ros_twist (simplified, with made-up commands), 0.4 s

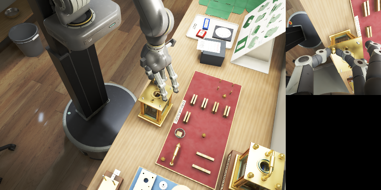R 452 40 167, 0 0 -100, 99 -15 0, 11, tips 0 -18 175, 30 96 176, 0 16 178, -30 96 175. Base. Camera 799 -410 885, -38 41 -83, 75 66 -1

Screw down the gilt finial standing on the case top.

twist: {linear: {x: 0.000, y: -0.001, z: 0.000}, angular: {x: 0.00, y: 0.00, z: 0.74}}
gripper: {position: 0.018}
thumb: {thumb_x: 0.000, thumb_y: -0.014, thumb_z: 0.003}
index: {index_x: 0.000, index_y: 0.000, index_z: 0.000}
middle: {middle_x: 0.000, middle_y: 0.019, middle_z: 0.005}
ring: {ring_x: 0.000, ring_y: 0.000, ring_z: 0.000}
cmd_vel: {linear: {x: 0.000, y: 0.000}, angular: {z: 0.000}}
